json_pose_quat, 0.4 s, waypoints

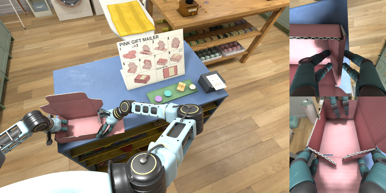R 423 -87 828, 6 75 -65, 100 -7 1, 112, tips 18 -67 130, 19 82 121, -19 62 133, -19 -60 133. L 459 118 834, 27 -2 -96, 10 99 0, 28, tips 19 19 130, 19 -25 131, -19 -21 131, -19 18 130. Base. Camera 26 -212 1627, 53 -17 -83, -27 -96 2
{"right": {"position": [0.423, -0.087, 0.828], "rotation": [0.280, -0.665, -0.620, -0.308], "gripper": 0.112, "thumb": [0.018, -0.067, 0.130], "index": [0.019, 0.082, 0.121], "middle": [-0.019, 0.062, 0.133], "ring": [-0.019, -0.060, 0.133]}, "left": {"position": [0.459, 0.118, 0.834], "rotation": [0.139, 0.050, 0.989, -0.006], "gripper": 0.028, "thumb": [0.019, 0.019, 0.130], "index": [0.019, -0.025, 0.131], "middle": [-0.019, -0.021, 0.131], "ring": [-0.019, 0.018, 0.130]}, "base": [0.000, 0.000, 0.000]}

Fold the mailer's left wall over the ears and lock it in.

{"right": {"position": [0.423, -0.087, 0.823], "rotation": [0.282, -0.666, -0.620, -0.305], "thumb": [0.018, -0.058, 0.133], "index": [0.019, 0.068, 0.128], "middle": [-0.019, 0.053, 0.135], "ring": [-0.019, -0.055, 0.134]}, "left": {"position": [0.465, 0.117, 0.851], "rotation": [0.318, 0.051, 0.947, -0.017], "gripper": 0.000, "thumb": [0.019, 0.001, 0.123], "index": [0.019, 0.004, 0.119], "middle": [-0.019, 0.008, 0.118], "ring": [-0.019, -0.009, 0.117]}}
